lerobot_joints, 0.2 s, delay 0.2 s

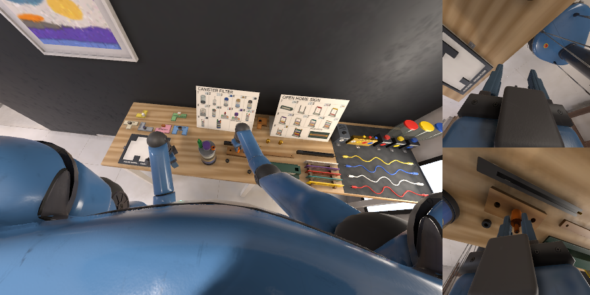R joints -20 28 47 0 -75 -15, 554 -48 64, 0 0 -100, 56 -83 0, 24. L joints 18 -8 120 0 -112 -69, 362 306 201, 0 0 -100, -78 -62 0, 56. Torso joints 791. Base. Camera 94 8 947, 46 6 -89, 13 -99 0
{"right_j1.pos": -19.5, "right_j2.pos": 28.3, "right_j3.pos": 47.1, "right_j4.pos": 0.0, "right_j5.pos": -75.4, "right_j6.pos": -14.9, "right_grip.pos": 25, "left_j1.pos": 17.7, "left_j2.pos": -7.7, "left_j3.pos": 119.6, "left_j4.pos": 0.1, "left_j5.pos": -111.9, "left_j6.pos": -69.3, "left_grip.pos": 59, "t1.pos": 790.9, "forward.pos": 0.0, "left.pos": 0.0, "turn_left.pos": 0.0}

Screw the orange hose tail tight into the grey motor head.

{"right_j1.pos": -19.8, "right_j2.pos": 25.9, "right_j3.pos": 56.6, "right_j4.pos": 0.0, "right_j5.pos": -82.4, "right_j6.pos": -24.3, "right_grip.pos": 21, "left_j1.pos": 17.8, "left_j2.pos": -7.8, "left_j3.pos": 119.6, "left_j4.pos": 0.1, "left_j5.pos": -111.9, "left_j6.pos": -69.3, "left_grip.pos": 59, "t1.pos": 790.9, "forward.pos": 0.0, "left.pos": 0.1, "turn_left.pos": 0.0}
